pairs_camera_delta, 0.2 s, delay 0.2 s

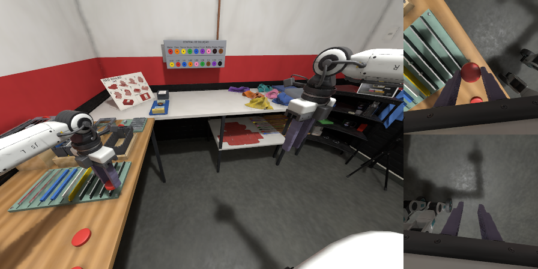R 313 38 471, 0 82 57, 93 -21 30, 35. L -346 180 514, 0 83 56, 95 18 -26, 47. Base. Head -26 34. Camera 538, 0 -82 -57

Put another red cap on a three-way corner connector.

R: position x=-1 y=+0 z=-3 rotation rx=+0.3 ry=+0.0 rz=+0.0 | L: position x=-1 y=+0 z=-4 rotation rx=+0.5 ry=-0.4 rz=-0.3 grip=-10 | base forward=-91 left=-8 turn_left=+10.4 | head pan=+0.0 tilt=-0.1
